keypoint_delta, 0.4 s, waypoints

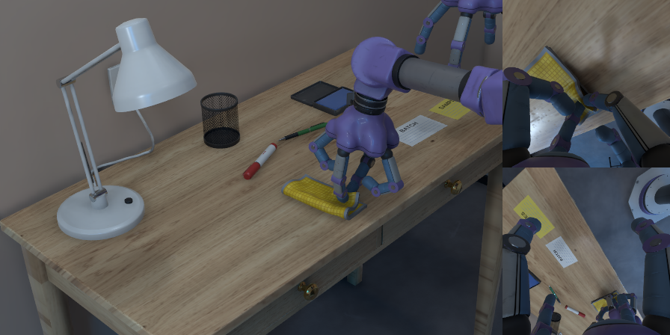R 410 706 1552, 0 100 0, -53 0 -85, 195, tips 0 -110 179, 109 0 179, 0 109 179, -109 0 179. L 146 891 1360, -19 98 -1, 62 13 78, 2, tips 0 6 176, 34 0 132, 0 -15 181, -34 0 132. Camera 917, -2 52 85, 100 5 0

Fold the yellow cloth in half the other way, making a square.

R500500500 L498502499498500498503501505t500497498i500500500m500509495r500500500
